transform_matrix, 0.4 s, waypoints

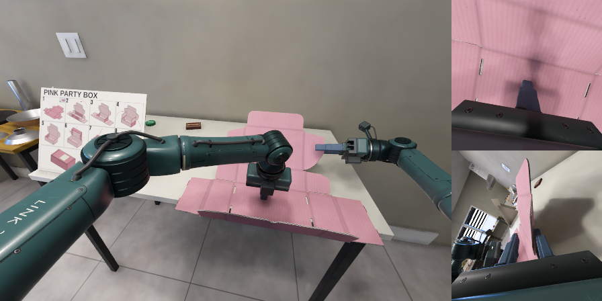R 628 -317 886, 35 92 -19, 64 -38 -66, 33. L 508 -121 797, 24 -4 -97, -20 -98 -1, 0. Base. Camera 117 -1 1212, 84 -1 -54, -1 -100 0
right matrix: 0.682 0.642 0.351 0.628 -0.111 -0.383 0.917 -0.317 0.723 -0.664 -0.190 0.886; gripper: 0.033
left matrix: 0.949 -0.203 0.242 0.508 -0.198 -0.979 -0.045 -0.121 0.246 -0.005 -0.969 0.797; gripper: 0.000
base: 0.000 0.000 0.000

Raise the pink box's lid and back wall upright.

right matrix: 0.365 0.897 0.249 0.582 -0.042 -0.252 0.967 -0.291 0.930 -0.363 -0.054 0.911; gripper: 0.025
left matrix: 0.950 -0.204 0.235 0.507 -0.199 -0.979 -0.044 -0.121 0.239 -0.005 -0.971 0.786
